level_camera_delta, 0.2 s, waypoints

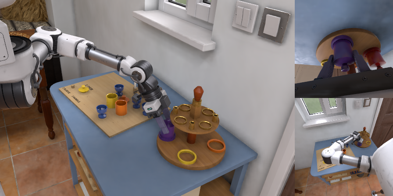R 94 577 769, 46 87 -19, 37 0 93, 49. Base. Camera 644, 2 51 86, 100 -3 0

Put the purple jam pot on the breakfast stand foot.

R500504500500500500490 B500500500
